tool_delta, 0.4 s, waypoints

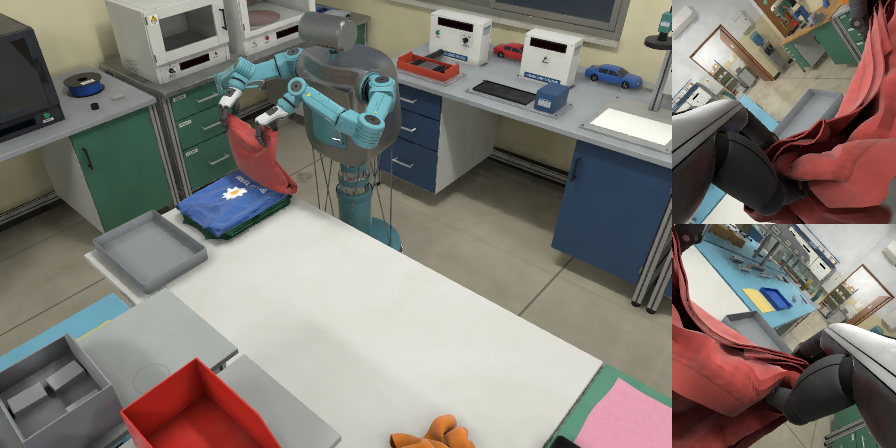R -435 928 1857, -12 97 -21, -48 -25 -84, 0, tips 23 43 121, 21 66 124, 6 48 126. L -293 928 1719, -21 97 -13, 83 25 49, 3, tips 17 -26 124, 21 -44 123, 5 -43 123. Base. Camera 1204, -3 60 80, 100 4 0

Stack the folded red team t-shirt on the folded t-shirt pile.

R470583627521500499500t495516492i500495499m499488493 L471417628479500500497t501470490i498517490m500507496 B500500500
